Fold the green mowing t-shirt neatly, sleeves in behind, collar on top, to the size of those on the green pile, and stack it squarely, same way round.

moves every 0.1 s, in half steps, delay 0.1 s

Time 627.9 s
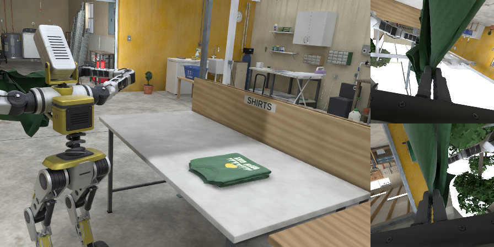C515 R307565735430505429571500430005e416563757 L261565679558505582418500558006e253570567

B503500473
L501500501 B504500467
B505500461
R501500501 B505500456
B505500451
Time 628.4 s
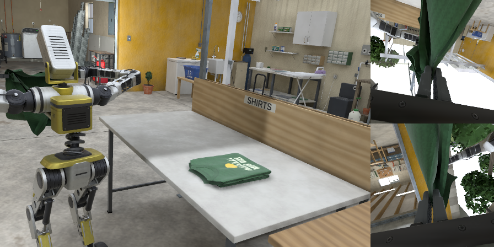C515 R317565741423505437563500423005e427563752 L264565691566505575425500566006e245570580

B505499445
B506499440
B506500436
L502498501 B507500432
L500498500 B507500428
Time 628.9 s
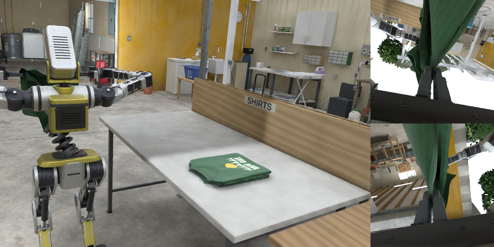C515 R337565751411505454546500411005e447563738 L275565712580505560440500580006e233570607

R502500501 B508499424
B508499421
L500500500 B508499419
B508500417
B508500415
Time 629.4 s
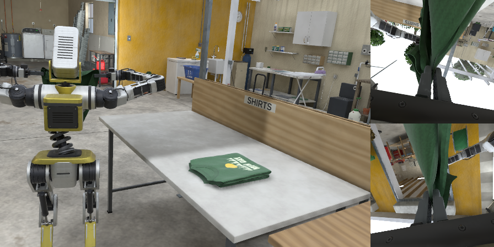C515 R366565756402505481519500402005e468564713 L296565737594505535465500594006e226570648

B508499413
B509499413
B509499413
R500500500 L500500500 B509499413
B508499413
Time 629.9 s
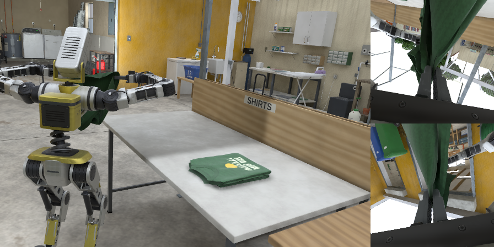C515 R399565752401505512488500401005e482564679 L326565756600505504496500600006e232570694

B508500414
B508500416
B508499418
B508499421
B508500423
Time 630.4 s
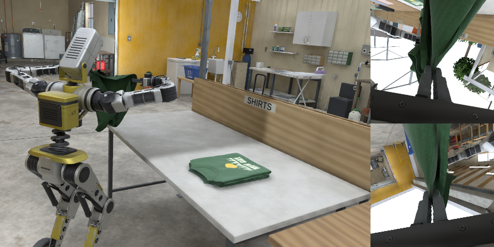C515 R429565738410506543457500410005e485564643 L361565764596505473527500596006e252570734

B507500427
B507499430
B506499434
R500500500 B506500438
B506500444
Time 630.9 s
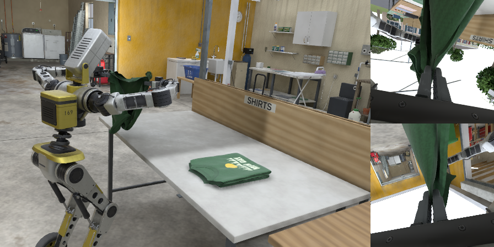C515 R450565719424505565435500424005e479564612 L391565762585505448552500585006e278570763

B505500449
L499500501 B504500454
B504500459
B504500465
R500500503 B503500471
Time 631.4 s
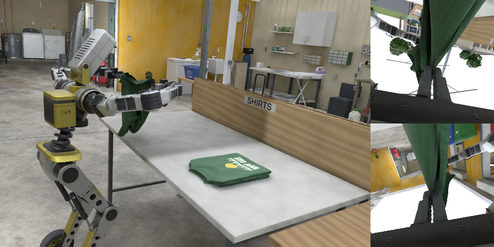C515 R461565704437505578422500437005e470564593 L411565757574505433567500574006e300570778

B502500477
B502500483
R499500502 L497500500 B501500489
hold
hold
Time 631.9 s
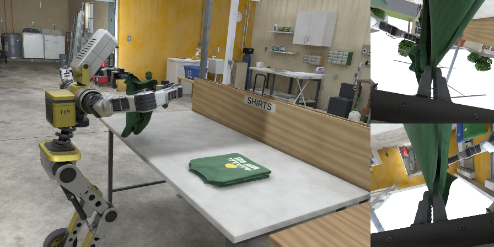C515 R465565697444505583417500444005e465563586 L419565753569505428572500569006e310570783

hold
hold
hold
hold
E500504
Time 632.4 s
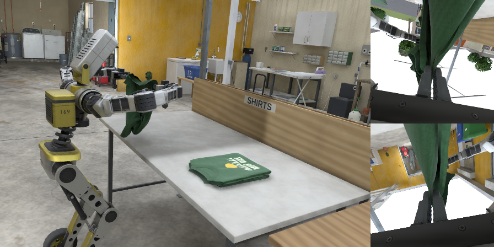C515 R464565697444505583417500444005e465563586 L419565753569505428572500569006e310570783

E500520
E500537
E500542
E500531
hold
